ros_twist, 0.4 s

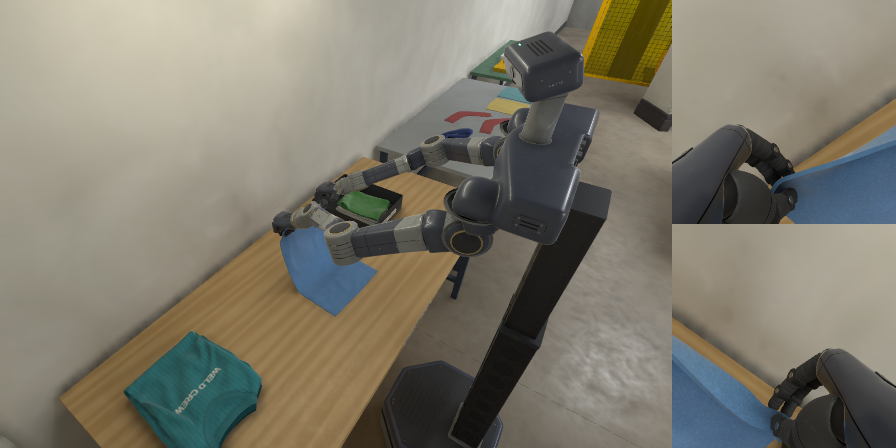R 737 -125 1035, 26 0 -97, 97 0 26, 1, tips 14 40 123, 24 56 125, 6 57 125, -10 43 56, -22 42 51. L 735 119 1054, 25 0 -97, -97 1 -25, 0, tips 15 -42 122, 23 -57 125, 6 -55 124, -10 -43 56, -22 -42 51. Base. Camera -24 888 1987, 43 -63 -64, -83 -56 0

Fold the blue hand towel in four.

right_twist: {linear: {x: -0.075, y: 0.000, z: -0.030}, angular: {x: -0.01, y: 0.33, z: 0.00}}
right_gripper: {position: 0.000}
right_thumb: {thumb_x: 0.000, thumb_y: 0.000, thumb_z: 0.000}
right_index: {index_x: 0.000, index_y: 0.000, index_z: 0.000}
right_middle: {middle_x: 0.000, middle_y: 0.000, middle_z: 0.000}
right_ring: {ring_x: 0.000, ring_y: 0.000, ring_z: 0.000}
right_little: {little_x: 0.000, little_y: 0.000, little_z: 0.000}
left_twist: {linear: {x: -0.080, y: -0.002, z: -0.039}, angular: {x: -0.01, y: 0.03, z: 0.00}}
left_gripper: {position: 0.000}
left_thumb: {thumb_x: 0.000, thumb_y: 0.000, thumb_z: 0.000}
left_index: {index_x: 0.000, index_y: 0.000, index_z: 0.000}
left_middle: {middle_x: 0.000, middle_y: 0.000, middle_z: 0.000}
left_ring: {ring_x: 0.000, ring_y: 0.000, ring_z: 0.000}
left_little: {little_x: 0.000, little_y: 0.000, little_z: 0.000}
cmd_vel: {linear: {x: 0.000, y: 0.000}, angular: {z: 0.000}}
